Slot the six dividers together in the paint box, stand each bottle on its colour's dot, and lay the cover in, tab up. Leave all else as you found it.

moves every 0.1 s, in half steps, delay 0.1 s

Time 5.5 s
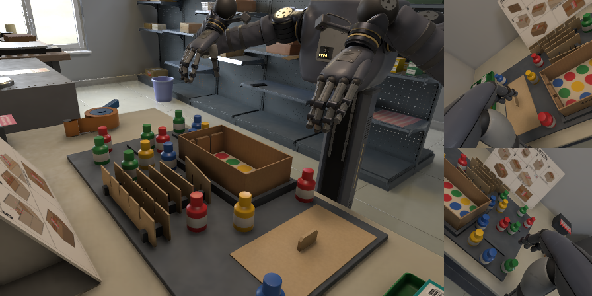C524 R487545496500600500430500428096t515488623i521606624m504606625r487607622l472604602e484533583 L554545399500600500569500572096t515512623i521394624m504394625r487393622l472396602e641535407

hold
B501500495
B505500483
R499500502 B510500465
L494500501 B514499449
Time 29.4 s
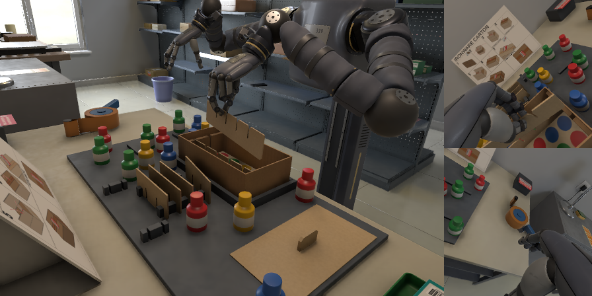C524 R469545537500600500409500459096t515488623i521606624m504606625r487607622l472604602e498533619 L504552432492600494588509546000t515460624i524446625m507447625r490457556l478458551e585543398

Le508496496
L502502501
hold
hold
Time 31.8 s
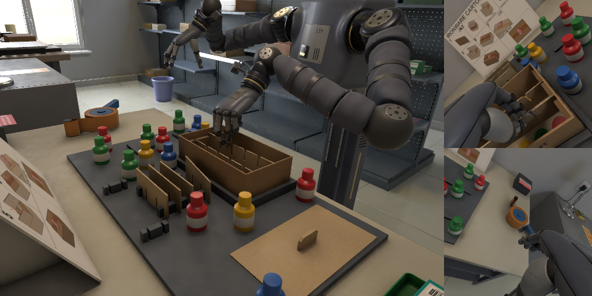C524 R468546537500600500409500459096t515488623i521606624m504606625r487607622l472604602e498533619 L505574433497600492580507559000t515459624i523447625m506447625r490457556l478458551e587551402

L500510500
hold
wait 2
L500500500t501491497i499504499m499505498
L500498500t500501500i500501500m500501500
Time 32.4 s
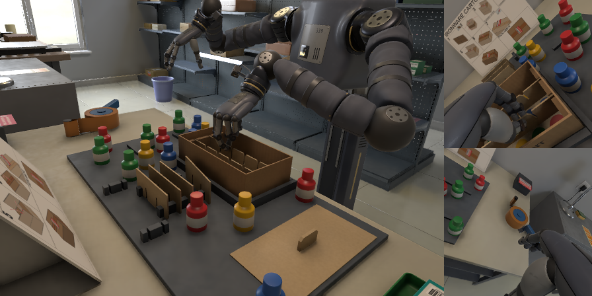C524 R468545537500600500409500459096t515488623i521606624m504606625r487607622l472604602e498533619 L505575433497600492580507559000t515460624i523446625m506447625r490457556l478458551e587551402

Lt500501500i500499500m500499500
L500494500t500502500i500497500m500497500
L498476499t500503500i500496500m500496500
L492456490t500505500i500495500m500494500r500501502l500501501
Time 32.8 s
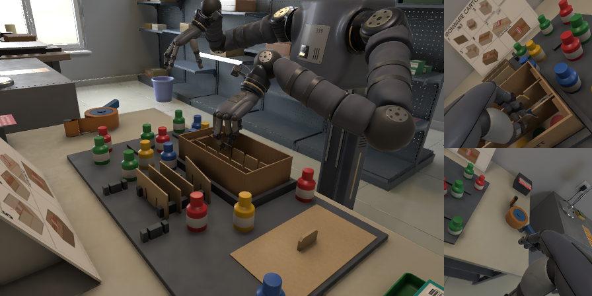C524 R468546537500600500409500459096t515488623i521606624m504606625r487607622l472604602e498533619 L505573433497600492580507559004t515463624i524444625m506444625r490457556l478458551e586551402

L472448467499498502500i500496500m500495500r500502505l501502505e482470488
L451450441501498503500i500497500r500501504l500501503
L436468423501498503500r500503504l501501505
L431488416501498503500t500501500r500502504l501501504
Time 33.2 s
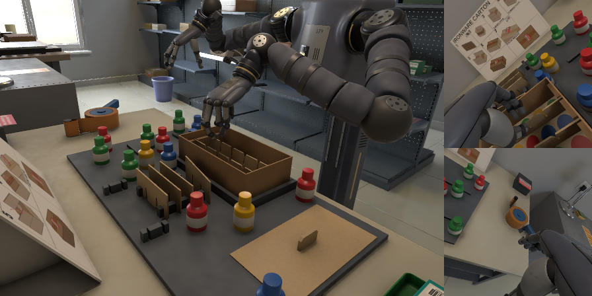C524 R468545537500600500409500459096t515488623i521606624m504606625r487607622l472604602e498533619 L494564420496600492579508560013t515467624i524439625m506439625r490460562l478460556e582545400

L428500414502498504500
L427500411501498506500r500500502
L427500411r500500502l500500501
L428504414499500504500
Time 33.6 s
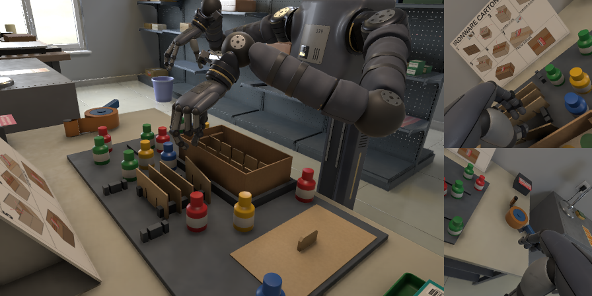C524 R468545537500600500409500459096t515488623i521606624m504606625r487607622l472604602e498533619 L478564401494600493579509561013t515467624i524439625m506439625r490461565l478461559e577542401

L429512415499498504500r500499501e463484512
L436524423499498504500
L458536451
L481544478498500503500
